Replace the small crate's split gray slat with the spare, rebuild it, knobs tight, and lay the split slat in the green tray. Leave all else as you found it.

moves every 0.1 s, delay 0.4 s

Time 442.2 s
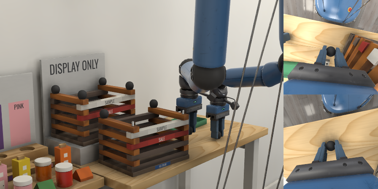C512 R577630678500600500433500426028e629550622 L544613642500600500433500426028e549549562

R476448464499445499500 L468476461499454500500
R474450463499444499500 L466488459499453500500
R474457463499444500500 L466496459500453500500
R474466462499443500500 L466499460500452500500
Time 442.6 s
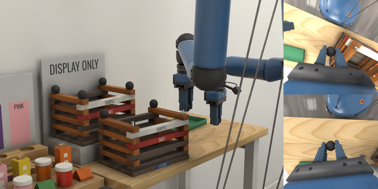C512 R573613673500600501458501409028e633549619 L540591636500600501454500411028e549550558

R474478462499443500500 L467499460499452501500
R474489463499444500500 L467499459499452501500
R474496463499444500500 L466499459499452500500
R474499462500444500500 L467499459499453500500
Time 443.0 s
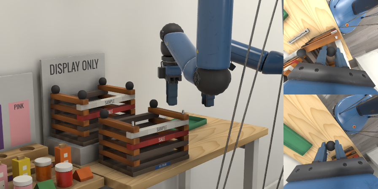C512 R562592657500600501539501408028e633549624 L525584619500600500522500402028e550550547

R475500463500444500500 L469500462499453501500
R476500466499444500500 L471501465499453501500
R479500470499445500500 L476501471499455500500
R483500476499449501500 L482502478499460500500
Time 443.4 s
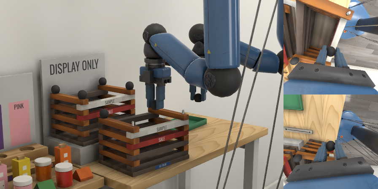C512 R551585640500600500595500469028e626550628 L511583602501600500581500441028e556550541

R488500483499458501500 L487505485500470501500
R492499488500470500500 L492508491500482501500
R496499493500483500500 L497506496499491500500
hold
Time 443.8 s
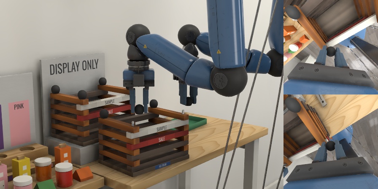C512 R541585625500600501586499551028e617550628 L499583586501600500600499507028e560549542

hold
R500500500500500500500
R500500500
hold
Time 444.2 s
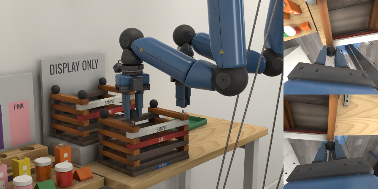C512 R537585620500600500553500585028e613550628 L495586582500600500593500538028e560549543

hold
R500501500 L500500499
R500502500 L500501499
R500503500 L500503499
R500505499500499500500 L500505500
R500506499500494500500 L500505500500495500500
R500505500500488500500 L500505500500488500500
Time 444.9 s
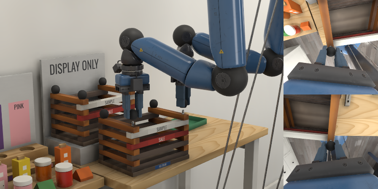C512 R537586620500600500552500585028e613550628 L495586582500600500593500538028e560549543

R500503500500480500500 L500504500500479500500
R500503500500474500500 L500504500500473500500
R500502500500477500500 L500501500500477500500
R500500500500484500500 L500500500500485500500
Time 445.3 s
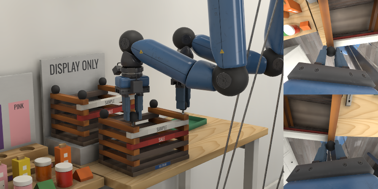C512 R537588619500600500549500587028e614550628 L495588582500600500591500541028e561549542

R500500500500492500500 L500499500500493500500
hold
hold
L500500500
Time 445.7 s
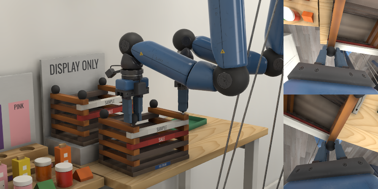C512 R537589619500600500518500598028e614550628 L495589582501600500573500569028e561549542

R500500500500503500500 L500500500500502500500
R500501500500515500500 L500502500500514500500
R500503500500529500500 L500504500500529500500
R500504500500543500500 L500504500501544500500
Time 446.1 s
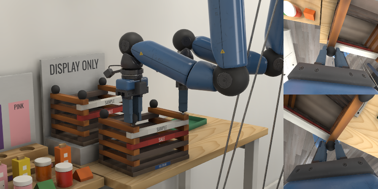C512 R537589619500600500511500599028e614550628 L495589582501600500568500573028e561549542

R500504500500553500500 L500504500501554500500
R500502500500557500500 L500503500500557501500
R499502500500558500500 L500502500500558500500
R499502500500559500500 L500502500500558500500
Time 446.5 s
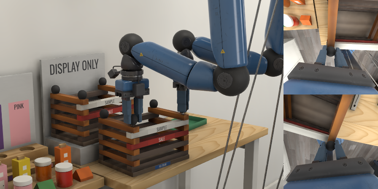C512 R537590619500600500541500591028e614550628 L495590582501600500587500549028e561549542

R499502500500559500500 L500502500500558500500
R499502500500558500500 L500502500500559500500
R499502500500558500500 L500502500500559500500
R499502500500558500500 L500502501500558500500
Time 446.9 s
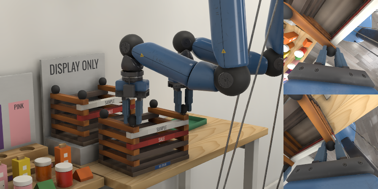C512 R537590619500600500596500528028e614550628 L495590582500600500594500465028e562549542

R499502500500559500500 L500502501500558500500
R499502500500559500500 L500502501500558500500
R499502500500558500500 L500502501500559500500
R499502500500558500500 L500502501500559500500
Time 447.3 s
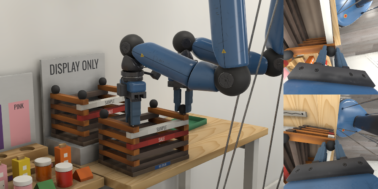C512 R537590619500600500582500443028e614550628 L495591582500600500531500405028e562549542

R499502501500558500500 L500502501500558500500
R500502500500558500500 L500502501500558500500
R500502500500559500500 L500502501500559500500
R500502500500558500500 L500502501500559500500
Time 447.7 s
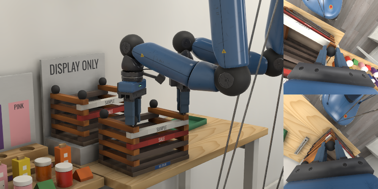C512 R537590619500600500507500400028e614550628 L495591582500600500446500416028e562549542

R500502500500558500500 L501502501500559500500
R500502500500558500500 L501502501500558500500
R500502500500559500500 L501502501500558500500
R500502500499559500500 L501502501500559500500
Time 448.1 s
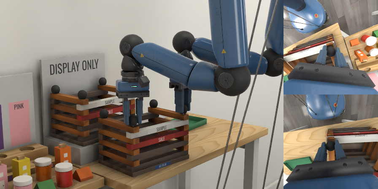C512 R537590620500600500435500424028e614550628 L495591582500600500403500478028e562549542

R500502500499558500500 L501502500500559500500
R500502500500558500500 L501502500500558500500
R500502500500557500500 L501502500500557500500
R500502500500549500500 L501502500500549499500
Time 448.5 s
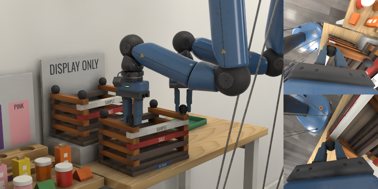C512 R537591620500600500401500514028e614550628 L495591582500600500428500570028e562549542

R500502500500537500510 L501502500500536499510
R500502500500515500500 L501502500500515500500
R500502500500493500500 L501502500500493500500
R500502500500472500500 L500502500500473499500
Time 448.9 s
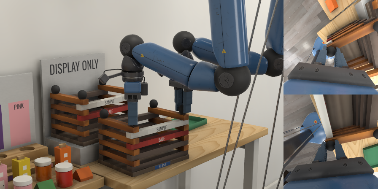C512 R537591620500600500446500584028e614550628 L495591582500600500507500600028e562549542

R500502500500458500500 L499500500500459500500
R500500500500449500500 L499499500500449500500
R500499500500443500500 L500499500500443500500
R500499500500441500500 L501499500500441500500
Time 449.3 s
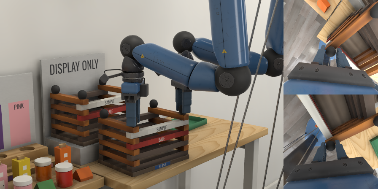C512 R537591620500600500455500589038e614550628 L495591582500600500517500599038e562549542

R500499500500442500500 L501500500500442500500
R500500500500442500500 L500500500500442500500
R500500500500441500500 L500500500500441500500
R500500500500441500500 L500500500500441500500
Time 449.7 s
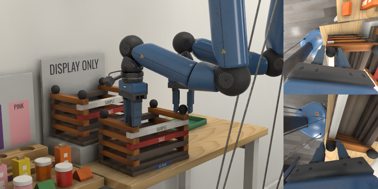C512 R537591620500600500405500530038e614550628 L495591582500600500441500581038e562549542

R500500500500441500500 L500500500500441500500
R500500500500441500500 L500499500500441500500
R500499500500441500500 L500499500500441500500
R500499500500442500500 L500500500500442500500
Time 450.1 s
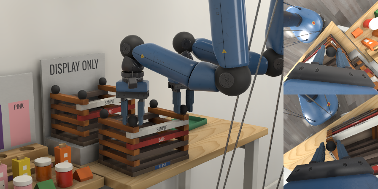C512 R537591620500600500417500445038e614550628 L495591582500600500400500505038e562549542

R499500500500442500500 L500500500500442500500
R500500500500441500500 L500500500500441500500
R500500500500441500500 L500499500500441500500
R500500500501441500500 L500499500500441500500
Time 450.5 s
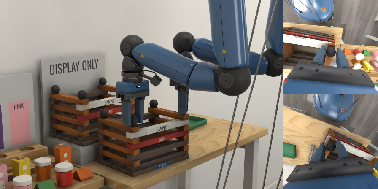C512 R537591620500600500491500400038e614550628 L495591582499600500433500425038e562549542

R500500500500441500500 L500500500500441500500
R500499500500441500500 L500500500500441500500
R500499500500441500500 L500500500500441500500
R500500500500442500500 L500499500500442500500
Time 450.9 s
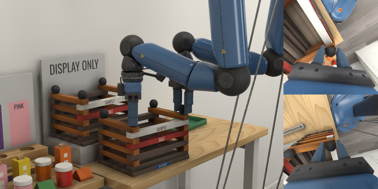C512 R537591620500600500572500431038e614550628 L495591582500600499516500401038e562549542

R500500500500441500500 L501499500500441500500
R500500500500441501500 L501500500500441500500
R500500499500442501500 L500500500500442500500
R500500500500446500500 L500500500500446501500
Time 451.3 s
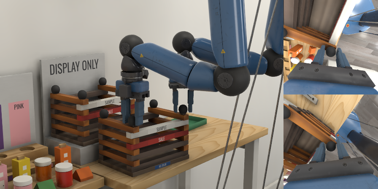C512 R537591620500600500599500513038e614550628 L495591582500600499587499451038e562549542

R500499500500453500461 L500500500500453501462
R500499500500467500500 L500500500500467500500
R500500500500480500500 L500499500500480500500
R500500500500491500500 L500499500500491500500
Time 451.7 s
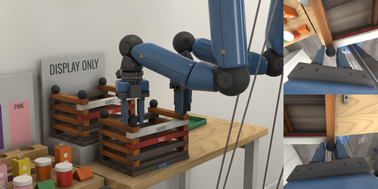C512 R537591619500600500553500585038e614550628 L495591582501600500593500537038e562549542

R500500500500497500500
L500499500500500500500
hold
hold
